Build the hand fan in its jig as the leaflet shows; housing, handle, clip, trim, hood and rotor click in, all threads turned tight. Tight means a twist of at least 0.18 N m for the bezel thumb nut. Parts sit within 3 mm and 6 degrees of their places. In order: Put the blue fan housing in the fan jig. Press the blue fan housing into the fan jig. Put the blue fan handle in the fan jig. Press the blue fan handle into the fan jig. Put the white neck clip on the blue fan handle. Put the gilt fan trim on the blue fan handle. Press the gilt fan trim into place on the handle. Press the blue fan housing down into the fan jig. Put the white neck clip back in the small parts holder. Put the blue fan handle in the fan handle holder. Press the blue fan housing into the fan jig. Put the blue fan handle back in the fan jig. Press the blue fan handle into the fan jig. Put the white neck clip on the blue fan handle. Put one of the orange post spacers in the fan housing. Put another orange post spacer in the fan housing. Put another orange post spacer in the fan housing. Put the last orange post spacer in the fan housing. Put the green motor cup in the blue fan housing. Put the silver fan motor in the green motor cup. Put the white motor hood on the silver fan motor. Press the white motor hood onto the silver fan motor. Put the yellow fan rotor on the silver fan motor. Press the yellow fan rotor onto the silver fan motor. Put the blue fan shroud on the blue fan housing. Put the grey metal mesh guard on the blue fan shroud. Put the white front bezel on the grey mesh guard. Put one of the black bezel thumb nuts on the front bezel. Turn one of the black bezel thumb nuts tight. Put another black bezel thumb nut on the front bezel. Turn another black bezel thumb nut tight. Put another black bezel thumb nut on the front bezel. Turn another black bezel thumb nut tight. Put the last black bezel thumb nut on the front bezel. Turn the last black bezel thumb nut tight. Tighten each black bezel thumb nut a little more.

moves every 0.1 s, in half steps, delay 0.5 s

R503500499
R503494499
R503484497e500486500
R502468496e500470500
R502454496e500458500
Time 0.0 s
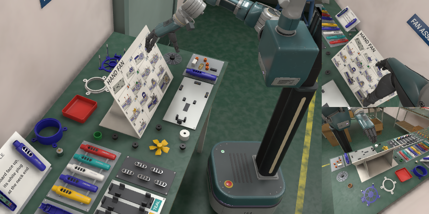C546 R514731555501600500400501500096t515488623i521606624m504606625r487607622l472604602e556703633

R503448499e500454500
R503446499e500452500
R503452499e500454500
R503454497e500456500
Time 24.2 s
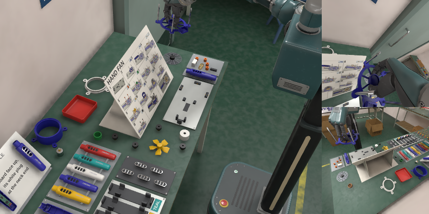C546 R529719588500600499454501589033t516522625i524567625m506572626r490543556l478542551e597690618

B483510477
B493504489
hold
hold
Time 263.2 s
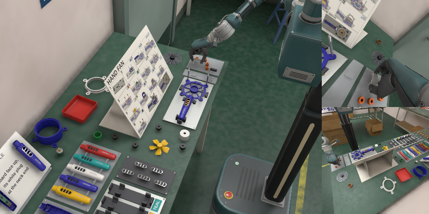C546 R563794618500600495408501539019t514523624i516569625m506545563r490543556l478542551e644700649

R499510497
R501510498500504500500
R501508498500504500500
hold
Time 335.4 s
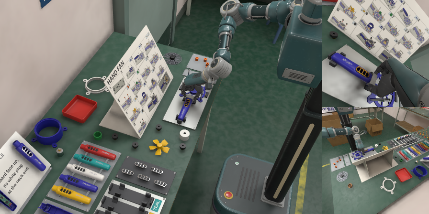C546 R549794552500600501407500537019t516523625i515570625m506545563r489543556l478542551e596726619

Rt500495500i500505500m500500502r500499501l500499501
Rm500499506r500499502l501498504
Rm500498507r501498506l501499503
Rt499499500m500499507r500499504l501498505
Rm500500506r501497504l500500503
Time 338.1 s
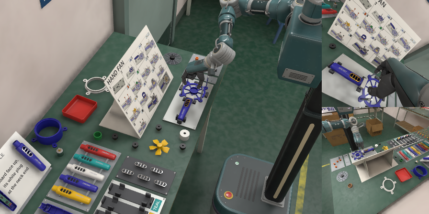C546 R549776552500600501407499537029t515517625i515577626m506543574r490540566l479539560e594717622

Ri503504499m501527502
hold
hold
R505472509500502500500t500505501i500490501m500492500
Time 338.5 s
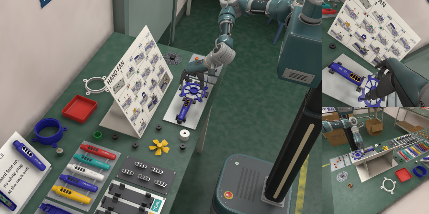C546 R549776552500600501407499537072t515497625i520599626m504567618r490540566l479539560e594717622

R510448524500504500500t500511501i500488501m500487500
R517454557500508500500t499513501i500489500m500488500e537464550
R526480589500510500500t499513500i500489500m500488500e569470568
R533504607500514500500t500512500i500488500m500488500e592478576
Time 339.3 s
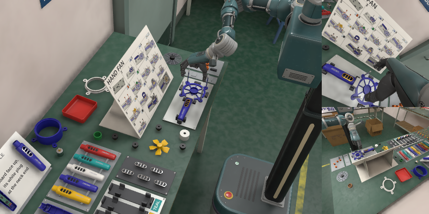C546 R551768560500600501409500541078t515500624i524593625m506593625r490540566l479539560e597713627

R536524606501514498500t500509500i500495500m500493500e606476536
R538522607500514500500t500509500i500495500m500495500
R540522606500514500500t500501500m500498500
R544524603500514500500t501504499i500494499m500495499r500500498l500500498
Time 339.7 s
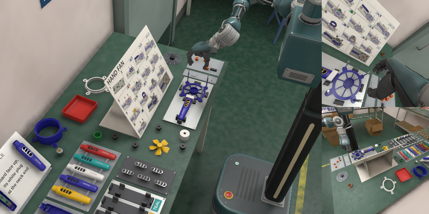C546 R558771583499600500413500550047t515515624i524577625m506577625r490540566l479539560e617709641

R543526598502514501500t500499500i500499500m501500500r500501500l501500500
R536534580500512500500t500505499i500499499m500499499r500500499l500500499
R526540557500508500500t500501500i500501500m500501500r500500501l500500501
R515536530i500499500m500499500
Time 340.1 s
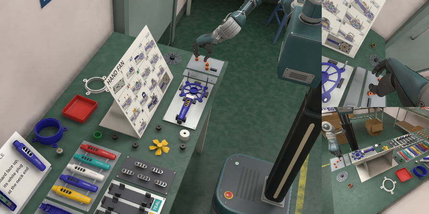C546 R566776606500600500419500558026t515526624i524568625m506567625r490540566l479539560e639704648

R507526509t500504499i500497500m500497500r500500498l500500499
Rt500505499r500500497l501500497
R500504496t500499501i500501501m500501501r500500501l500500501
Ri500503501r500500502l500500502
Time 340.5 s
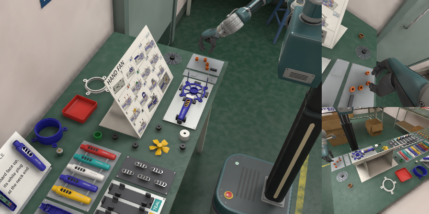C546 R574783625500600499424501565022t515528624i524565625m506565625r490540565l479539559e657701649

Rl500500502
Rt500499500m500501500
hold
hold
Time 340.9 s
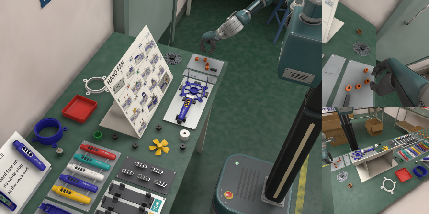C546 R576787627500600500425501566016t515532623i524562625m506563625r490540563l479539557e658702649

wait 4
R501520498
R501542498e481512499
R503550497
R501538498
R503528497
R501518498
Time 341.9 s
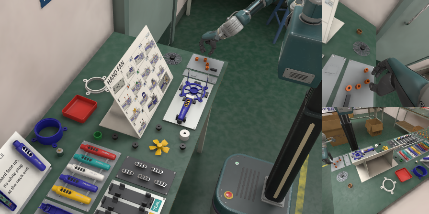C546 R575788627500600500425500566022t515528624i524565626m506565625r490540566l479539560e658702649

R501508498
hold
hold
hold
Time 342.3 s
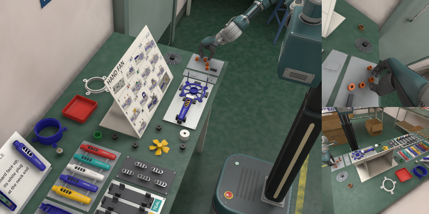C546 R576796627500600500425501566022t515528624i524565626m506565625r490540566l479539560e655705649

hold
Rt500505500i500494500m500495500
hold
Rt500505500i500493500m500495500
Rt500504500i500493500m500494500
Rt500504500i500493500m500495500
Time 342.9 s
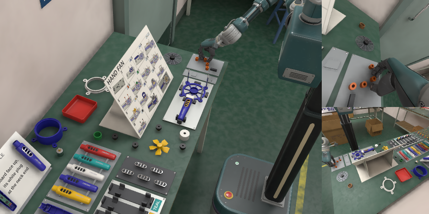C546 R576799627500600500425500566022t515528624i524565626m506565625r490540566l479539560e654706649

Rt500499500i500498499m500494500
Rt500503499i499496498m500499499
Rt501508497i499495498m500498498r500500499l500500499
Rt501511497r500500497l501500497
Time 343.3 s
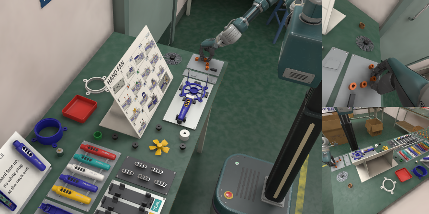C546 R576799627500600500425500566012t515533624i524559626m506560626r490540566l479539560e654706649

Rt501508498
R501490498m500497499r500500497l501500497
R501474498r500500497l500500498
R494458484l500500498
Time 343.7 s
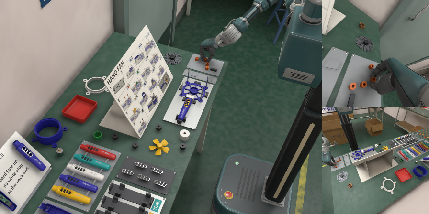C546 R576799627500600500425500566009t515532625i524556626m506556626r490540566l479539560e654706649

R481448462
R466446440r500501498l500501498
R457448426e439508496
R454452418e422506493
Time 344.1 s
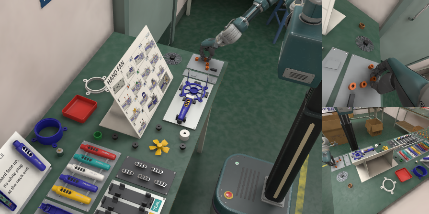C546 R576798628500600500425501566008t515534624i524556626m506557625r490540562l479539556e654706649

R453454415t502507498r499501499
R453454415
R453454415
R453456415
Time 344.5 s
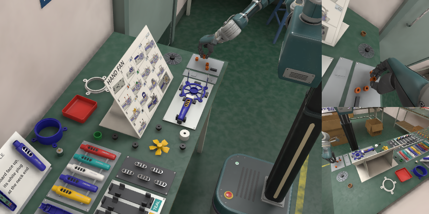C546 R571787619500600500425500566007t515534624i524556626m506557625r491540560l479540554e652705649

R453460415e406504465
R458472424
R465492438
R481508457
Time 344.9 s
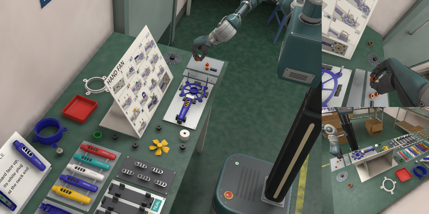C546 R561778602500600500425500566007t515534624i525556626m506557625r490541559l479540553e634707647

R491514479
R499514493
R501508498
hold
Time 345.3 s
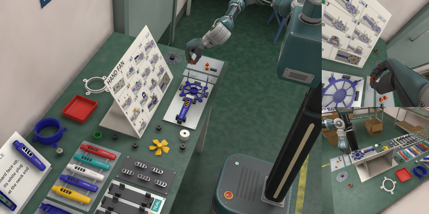C546 R551771586500600500425500566007t515534624i525556626m506557625r490541559l479540553e615709640

hold
hold
hold
R501502498500500504500
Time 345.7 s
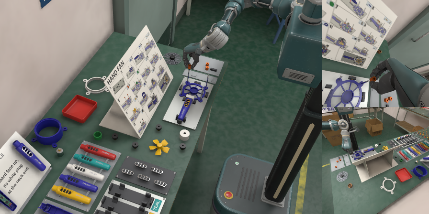C546 R549774583501600500425501566007t515534624i525556626m506557625r490541559l479540553e610712636

R501504498500500506500
R503508499500500506500
R503512499500500504500
R503522497
R502530496499500502500e503510499
R501544498e502516494
R501554498e501522492
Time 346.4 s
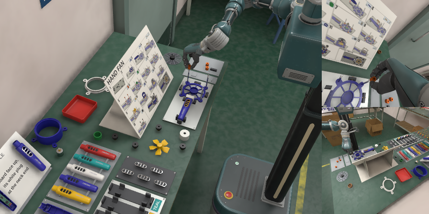C546 R549775583498600500425499566007t515534624i525556626m506557625r490541559l479540553e611712636

R501560498
R501554498
R501544498
R502530496
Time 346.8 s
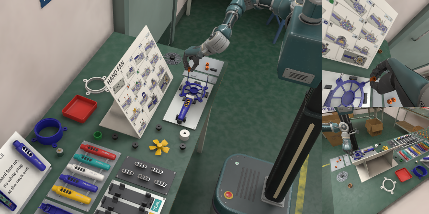C546 R549779583496600499425497566007t515534624i525556626m506557625r490541559l479540553e611714636

R502520496
R501514498
R501508498
hold
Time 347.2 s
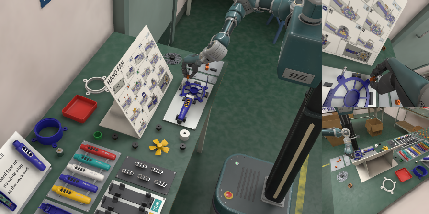C546 R549790583496600499425498566007t515534624i525556626m506557625r490541559l479540553e612720634

hold
hold
hold
Rt501503499i499497499m500498499
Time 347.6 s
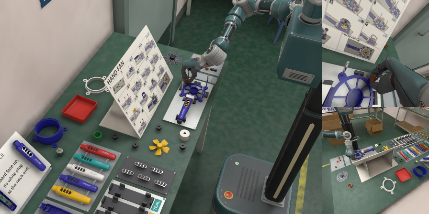C546 R549796583496600499425497566007t515534624i525556626m506557625r490541559l479540553e612722633

Rt500501500i500499500m500499500
Rt500499500i500501500m500501500
Rt500499500i500502500m500502500
Rt500498500i500503500m500503500
Rt500497500i500503500m500503500
Rt500497500i500507500m500505500r500500502l500500502
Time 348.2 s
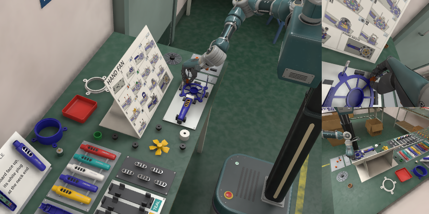C546 R549796583496600499425497566008t515533624i524556626m507557625r490541559l479540553e612723633

Rt500499500i499505499r500500504
hold
Rt500501500i499500500r500501503l500500502
Rr500500502
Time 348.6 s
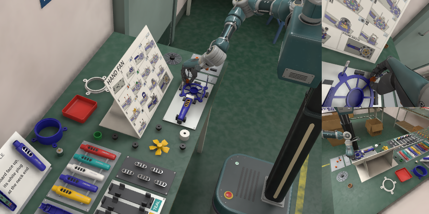C546 R549796583496600499425497566013t515531624i525559626m507559626r490541559l479540553e612723633

Rr500500502l500500502
Rr500500502
Rr500500502l500500501
Rr500499501l501500501
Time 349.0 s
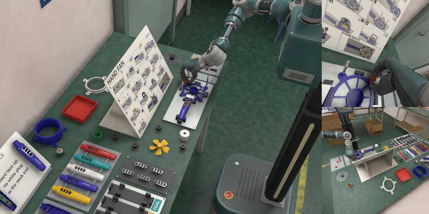C546 R549796583496600499425497566019t515530625i524564625m507564625r490541562l478540556e612723633

R503488508t500498500i500502500m500502500r500499501
R510470524501498498500e519470523
R520462552501494498500l500499501e542454539
R529470581501492498500e572450552
R535482602501490498500e594448555
R536488606501488498500
R536492606502488496500
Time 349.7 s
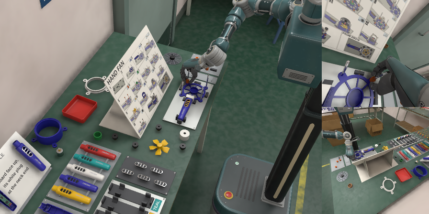C546 R549795583496600499425497566019t515530625i523564626m507564625r490541566l478540558e613722634

R536494604502488496500
R532492594502490496500
R527494576501492498500
R517496553501494498500
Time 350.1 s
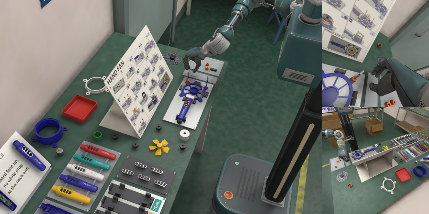C546 R554790599497600499422498562022t515528625i523565626m507566626r490540566l478539559e626712643

R512496533
R506496518500498500500
hold
hold
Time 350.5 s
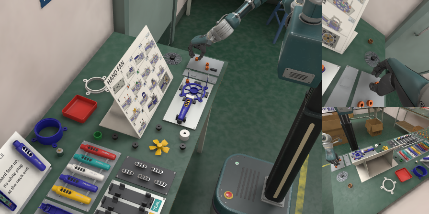C546 R562788620500600500417500555022t515528625i523565626m507566626r490540566l478539559e645704649

R502500496
hold
hold
hold
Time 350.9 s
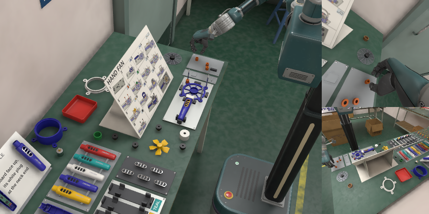C546 R565787629500600500415500553022t515528625i523565626m507566626r490540566l478539559e652701649

R502522496e489502500
R502544496
R501550498
R501540498
R501526498
R501518498
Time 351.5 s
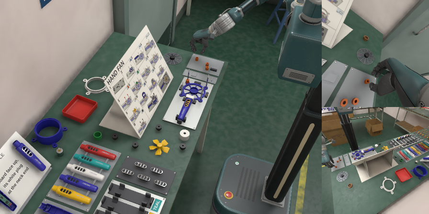C546 R565788629500600500415500552022t515528625i523565626m507566626r490540566l478539559e652701649

hold
hold
R501498498
hold
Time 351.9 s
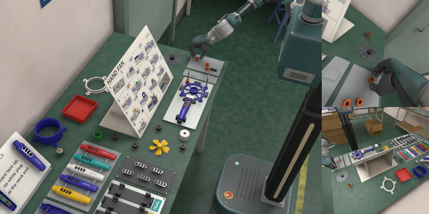C546 R565797629500600500415501552022t515528625i523565626m507566626r490540566l478539559e649704649

hold
Rt500506500i500493500m500494500
hold
Rt500506500i500493500m500494500
Rt500505500i500493500m500494500
Rt501500500i500493500m500494500
Rt501504499i500497499m500498499
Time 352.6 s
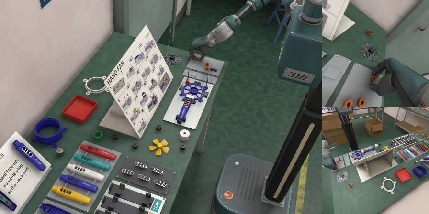C546 R565799629500600500415500552022t515528625i523565626m507566626r490540566l478539559e648706649

Rt501509497i499497498m499498498r500500498l501500499
Rt501513496i499497498r500500497l501501497
R501490498t501511497i499496498
R501472498i499493497m500495498r500500497l501500498
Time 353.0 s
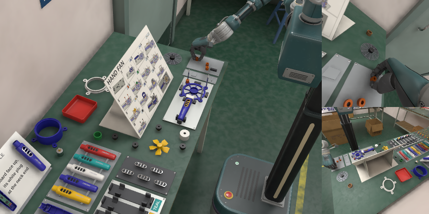C546 R565799629500600500415500552010t515534625i524558627m507559626r490540566l478539559e648706649

R497452488r500500497l500500498
R492436468i498493498l500500498
R482434445t502509497r500500497l500500498
R474444422l500501498e455492498
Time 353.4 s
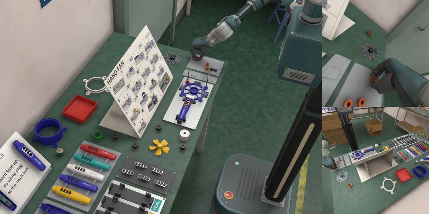C546 R565799629500600500415500553008t514535624i524557626m506558625r490540564l479540558e648706649

R469456404r500501497l500501498
R466460399
R468464400t503510498r500501498l500501498
R468464400
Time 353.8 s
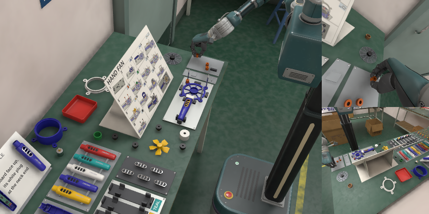C546 R564791627500600500415500553007t514535624i525556626m506557625r490540561l479540555e649703649

R468464400e408506470
R466464399t502510497m500497499r500501499
R466462401
R468464402
